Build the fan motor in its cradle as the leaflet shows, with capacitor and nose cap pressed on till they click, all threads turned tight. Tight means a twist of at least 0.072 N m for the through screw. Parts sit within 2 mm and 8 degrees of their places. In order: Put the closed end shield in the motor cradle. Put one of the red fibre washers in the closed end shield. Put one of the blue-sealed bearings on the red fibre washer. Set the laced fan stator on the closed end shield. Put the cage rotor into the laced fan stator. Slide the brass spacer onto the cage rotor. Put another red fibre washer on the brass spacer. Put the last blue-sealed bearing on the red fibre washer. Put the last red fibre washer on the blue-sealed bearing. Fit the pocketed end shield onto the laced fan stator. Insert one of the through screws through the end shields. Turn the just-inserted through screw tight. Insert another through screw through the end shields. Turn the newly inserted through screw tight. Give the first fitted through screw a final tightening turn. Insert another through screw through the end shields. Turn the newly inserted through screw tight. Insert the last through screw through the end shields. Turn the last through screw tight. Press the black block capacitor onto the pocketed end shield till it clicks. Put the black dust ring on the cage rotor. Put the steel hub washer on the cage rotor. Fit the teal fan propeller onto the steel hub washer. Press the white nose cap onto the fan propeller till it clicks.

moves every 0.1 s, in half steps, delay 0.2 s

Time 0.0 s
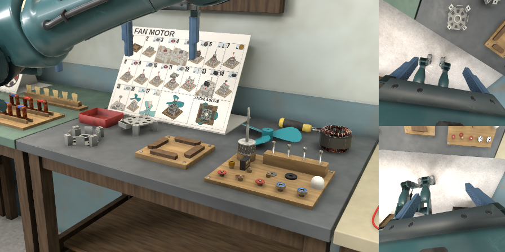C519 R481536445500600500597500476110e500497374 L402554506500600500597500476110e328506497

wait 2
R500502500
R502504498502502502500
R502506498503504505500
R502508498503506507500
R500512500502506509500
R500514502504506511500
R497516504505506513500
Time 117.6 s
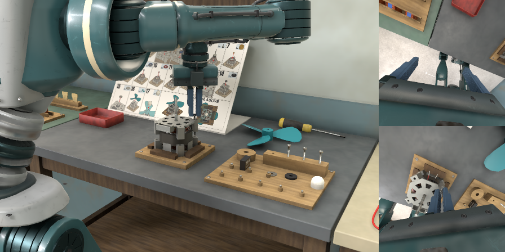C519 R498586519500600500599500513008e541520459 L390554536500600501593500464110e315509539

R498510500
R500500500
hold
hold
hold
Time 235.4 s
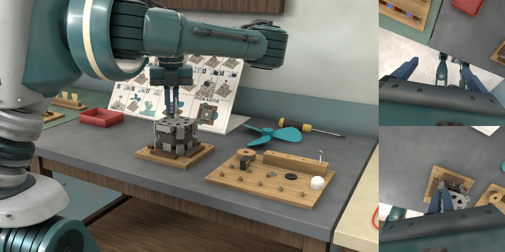C519 R483588528501600500600499494007e533534473 L390554536500600501593500464110e315510539

R500500500502614500500
R500500500502614500500
R500500500502614500500
R500500500502614500500
R500500500502614500500
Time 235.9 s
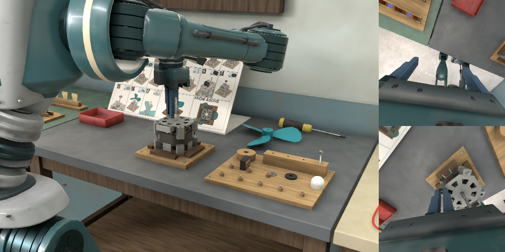C519 R483588528500600500545500411007e533536473 L390554536500600501593500464110e315510539

R500500500500614498500
R498500500500614498500
R498500500502614500500
R500500500502614500500
R500500500502612500500e500502498
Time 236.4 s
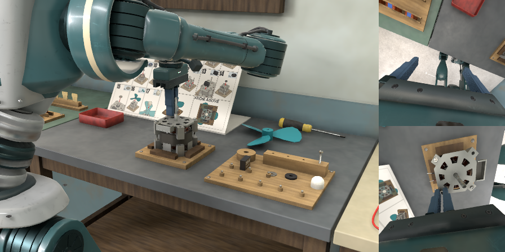C519 R483588528501600500446500416007e533539473 L390554537500600501593500464110e315510539

R500500500502614498500
R498500500502614498500
R498500500502614500500
R498500500502612500500
R498500500502614500500
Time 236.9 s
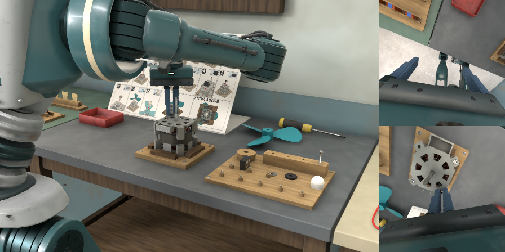C519 R483588528501600500400501504007e532541472 L390554536500600501593500464110e315510539

R498500500500614500500
R498500500500614500500
R498500500502612500500
R498500500502614500500
R498500500502614500500
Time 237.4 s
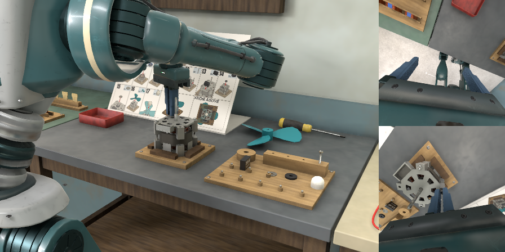C519 R483588528501600500453501588007e531544472 L390554536500600501593500464110e315510539

R498500500502606500500
R498500500502568500500e500502498
hold
hold
hold
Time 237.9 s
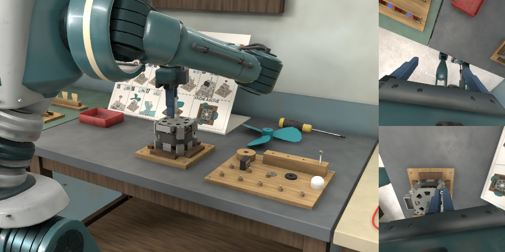C519 R483588528501600500532499595007e530547472 L390554536500600501593500464110e315510539

R498500500500454502510
R498500500498406502506
R498500500498386500500
R502500500500386500500
R502500500500386500500
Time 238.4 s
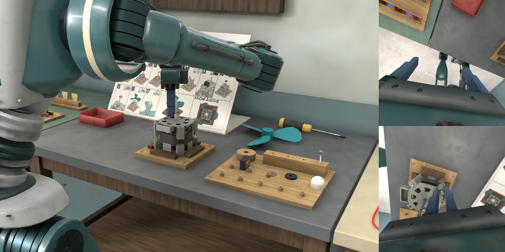C519 R482588528500600500490500599013e531546472 L390554536500600501593500464110e315510539

R500500500498386500500
R500498500498386500500
R500500500498388502500
R500500500498386502500
R502500500500386500500
